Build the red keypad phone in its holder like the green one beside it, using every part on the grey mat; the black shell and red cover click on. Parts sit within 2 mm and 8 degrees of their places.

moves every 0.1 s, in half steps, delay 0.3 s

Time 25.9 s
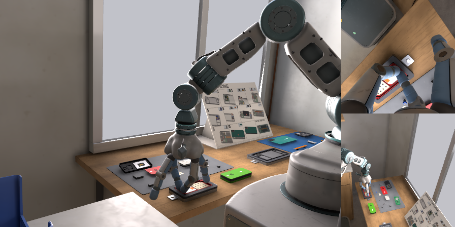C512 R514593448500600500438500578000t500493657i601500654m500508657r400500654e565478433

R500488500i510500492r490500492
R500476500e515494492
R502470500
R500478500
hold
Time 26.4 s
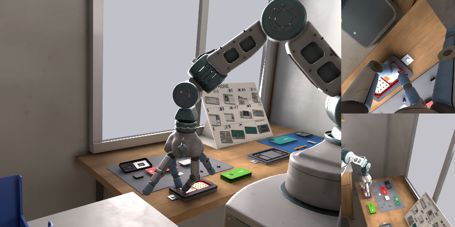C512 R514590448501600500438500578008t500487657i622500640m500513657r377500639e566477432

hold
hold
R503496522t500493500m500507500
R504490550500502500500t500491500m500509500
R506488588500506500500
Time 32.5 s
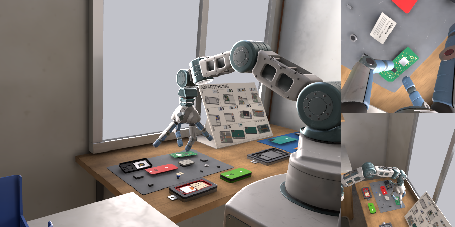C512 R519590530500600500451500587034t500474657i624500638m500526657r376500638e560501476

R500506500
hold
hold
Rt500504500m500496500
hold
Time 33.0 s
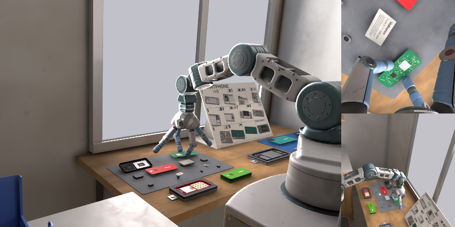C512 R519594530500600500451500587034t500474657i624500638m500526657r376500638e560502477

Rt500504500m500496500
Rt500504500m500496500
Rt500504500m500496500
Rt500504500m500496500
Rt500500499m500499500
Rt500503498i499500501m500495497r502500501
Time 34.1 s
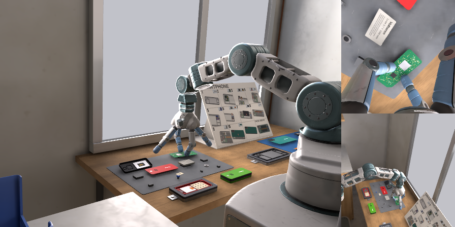C512 R519594530500600500451500587023t500480657i622500640m500521657r378500640e560502477

Ri495500504r506500505
R500494500r502500501
R500484496i496500503r498500498
R502470480500498500500i499500501r497500498
R503462457500496500500r502500501
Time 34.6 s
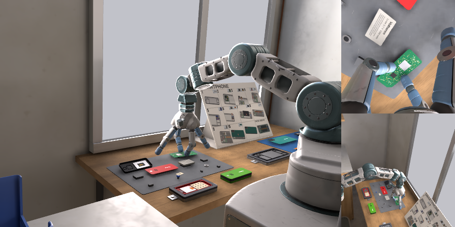C512 R519593530500600500451500587023t500480657i613500647m500521657r388500648e560502476

R505470423500494500500
R504482395500494500500i503500498r502500501e528454432
R506490380498494500500r503500502
R506492378498492500500
R506496378498492500500
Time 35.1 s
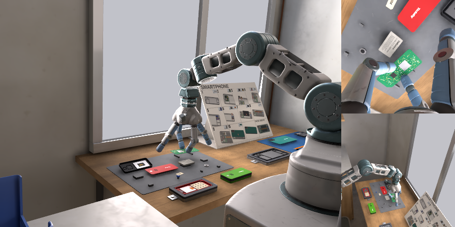C512 R520586514500600501448499586023t500480657i613500648m500521657r389500648e565492466

R506500378498492498500
R506502380498492498500
R506506380498494500500e517474436
R506512380498494500500e513482438
R507516386498492500500
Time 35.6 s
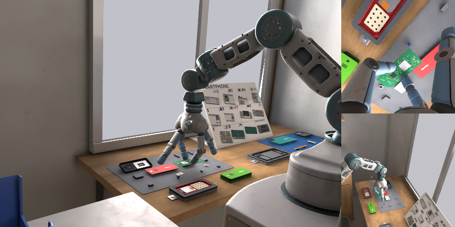C512 R522586481500600501442500582023t500480657i615500646m500521657r391500650e571480447

R502516415
R502512447
R501506476500498498500
R501502494
R500500500498500500500
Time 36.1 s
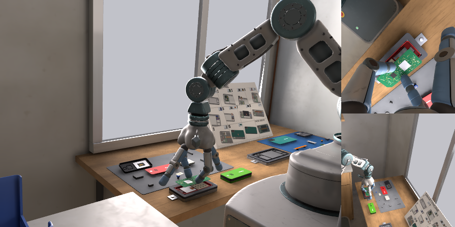C512 R523589456500600500439500579023t500480657i615500646m500521657r391500650e573476434

hold
hold
R500508500
R500516500
R500514500
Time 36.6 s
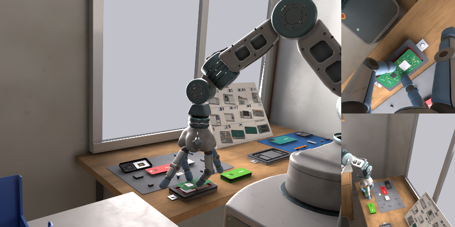C512 R523589455500600500438500579023t500480657i615500646m500521657r391500650e572476434

R498508500
hold
hold
Rt500503499i501500499r499500499
Rt500501500i503500497m500497499r496500497
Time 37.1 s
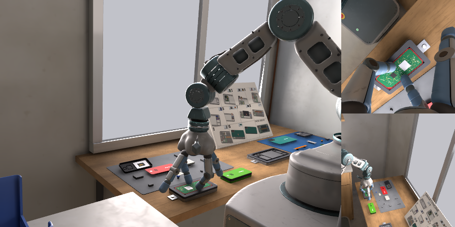C512 R523592455500600500438500579022t500480657i615500646m500521657r391500650e571477434

Rt500498500i506500495m500501500r489500492
Rt500495500i508500493m500504500r487500490
Ri505500495m500505501r489500491
Rt500495501i504500496m500506501
Rt500495502
R500498500t500495502m500507502
R500494500t500494502m500507502
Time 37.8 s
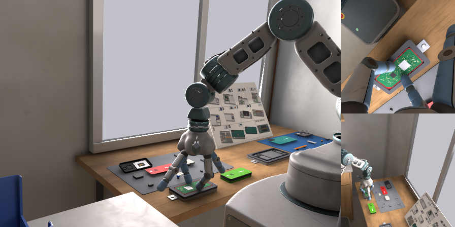C512 R523592455500600500438500579025t500478656i622500640m500521656r378500640e571477434

R502484500m500504502
R500474502t500499500m500500501
R500472502t500502500m500498500
R500474500t500503499
R500484500m500498499
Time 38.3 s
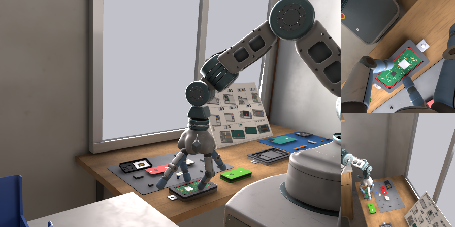C512 R523589455500600500438500579037t500472658i624500638m500528658r376500638e573475434

hold
hold
hold
R485498512t500497500m500503500
R467494526
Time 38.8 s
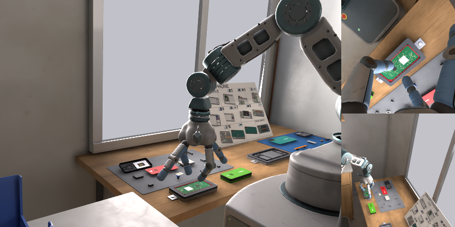C512 R523585455500600500438500579032t500475657i624500638m500526658r376500638e574474433

R441490545e463528528
R421488562
R412490571
R410494571
R411496569
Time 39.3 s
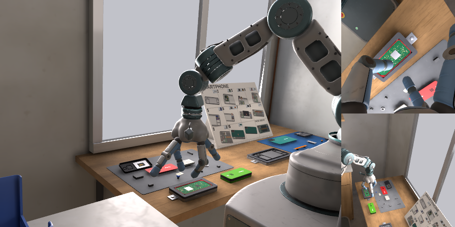C512 R514583462500600499438501579037t500472657i624500638m500528658r376500638e567479439

R411500569
R412506571e425554549
R415510568e429556545
R435508550
R459506531
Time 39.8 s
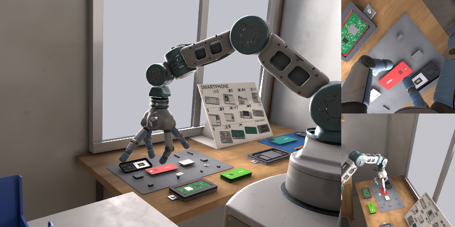C512 R490582481501600499438501579038t500472657i624500638m500528658r376500638e547491454

R484502514
R496500504
hold
hold
R500514498516500512500
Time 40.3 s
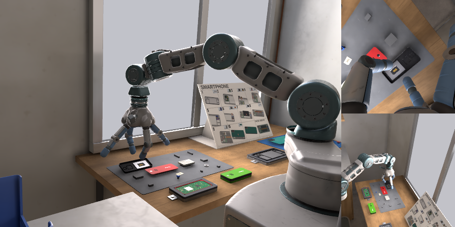C512 R477584491500600499438501579038t500472657i624500638m500528658r376500638e538497459

R502526498529500523500
R505524495531500523500
R504524498524500519500
R500522498518500512500
R502518498511502507500
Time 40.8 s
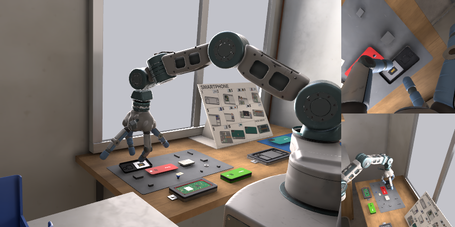C512 R477587491490599512439484578038t500472657i624500638m500528658r376500638e544495452

R500514500504500504500
R502510502
R500506500
hold
hold
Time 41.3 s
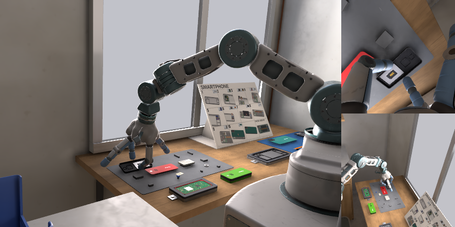C512 R477592491482595523441470575038t500472657i624500638m500528658r376500638e546495449

hold
Rt500504501
hold
Rt500505500
Rt500506500
Rt500507500
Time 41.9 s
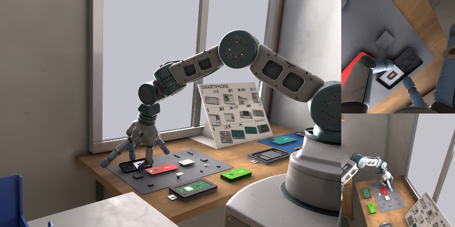C512 R477592491482596523441470575036t500474658i624500638m500529658r376500638e546495449

hold
Rt500507499
Rt500504498m500497499
Rt500506497i497500503m500492497r503500503
Ri495500505r505500505
Ri493500506r507500506
Ri493500505r507500505
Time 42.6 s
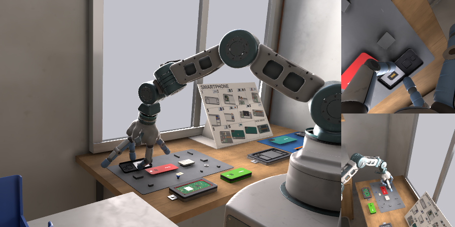C512 R477592491482596523441471575030t500479658i623500638m500528657r377500639e546495449

Ri494500505r506500505
Ri493500505r507500505
Ri493500505r507500505
R498500504i497500502r503500502
R498492504i497500502r503500502
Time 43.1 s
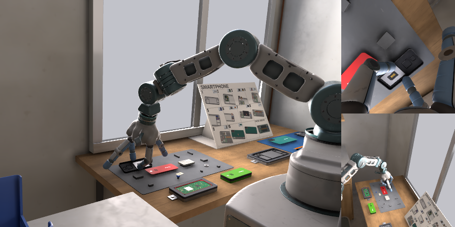C512 R477592491482596523441471575028t500480658i614500646m500526656r386500647e546495449

R498482502
R498474500
R507474493
R522478483498500498500e523484487
R546484464493500495500e532482482
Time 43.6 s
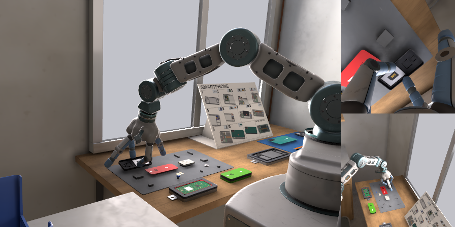C512 R477589491482595523441470575028t500481658i609500650m500527657r391500650e547493448

R570486446489500491500
R585488432487500489500
R588492429485500490500
R588498429484500488500
R590502429484500488500
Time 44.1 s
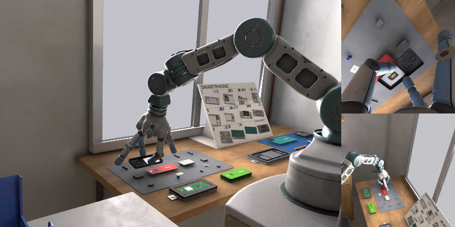C512 R489585482486597518440477576028t500481658i609500650m500527657r391500650e554488444

R590506427484500488500e551476468
R590512429484500488500
R578514441487500489500
R551512458491500493500
R527506477
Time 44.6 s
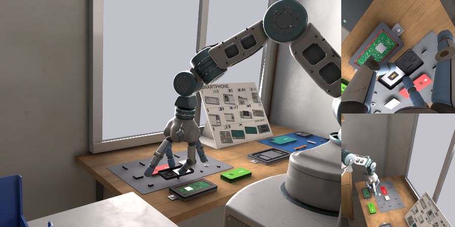C512 R516585461497600504438494578028t500481658i609500650m500527657r391500650e571477434

R511502491
R502500500498500498500
hold
R500500500
R500506498
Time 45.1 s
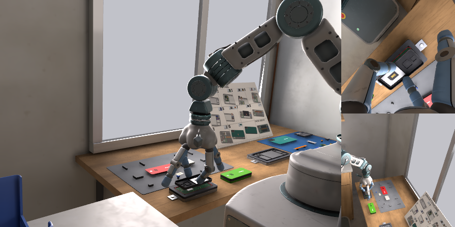C512 R524587455500600500438500579028t500481658i609500650m500527657r391500650e574475432

R502514498
R502516500
R500512500
R500506500
hold
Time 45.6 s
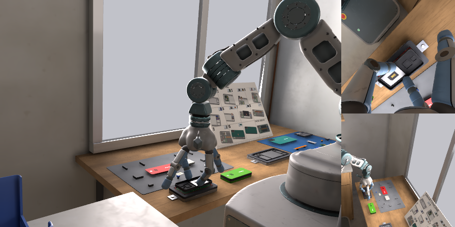C512 R524589454500600500438500579028t500481658i609500650m500527657r391500650e574476432

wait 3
R500508500
R500514500
R500518500
R500522500
R500524500
R500526500
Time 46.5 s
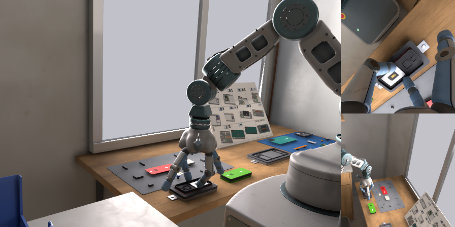C512 R524590454500600500438500579028t500481657i609500650m500528657r391500650e573477433

hold
R500526500
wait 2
R500514500i499500501m500494499r501500500
R500502500t500501499i502500499m500496499r498500498
R500498500t500494500i509500493m500500501r491500493
R500494500t500488501i510500492m500504501r485500489
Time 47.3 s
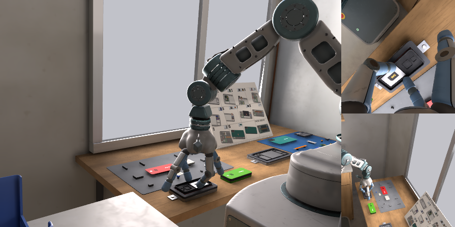C512 R524591454500600500438500579028t500481657i609500650m500528656r391500650e572477433

R500484500t500487501i510500492m500505501r487500490
R500474500t500492500i509500493
R500458500
R500450500
R500466500
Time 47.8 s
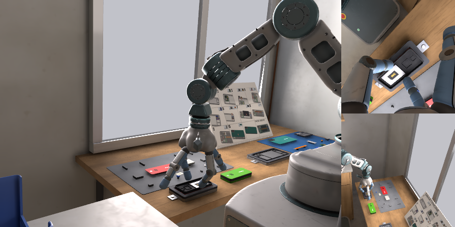C512 R524588454500600500438500579043t500469658i619500642m500531657r378500640e574475432

hold
hold
hold
R507498521500512500500t500505500m500494500
R514498549500528500500t500511500m500488500
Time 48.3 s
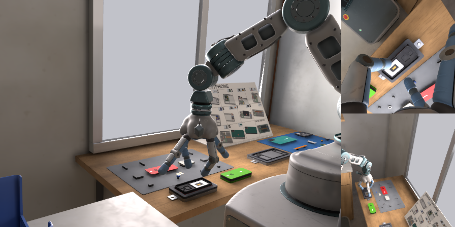C512 R524580454500600500438500579046t500468657i624500638m500532658r376500638e577472431

R524498584500548500500t500511500m500488500
R533500611500564500500t500511500m500489500
R537506625500572500500t500503499i499500501m500495498r501500501
R537512627500574500500t500504500i500500499m500496500r500500499e505538560
R537520625502574500500t500502499i499500500m500496498r501500500
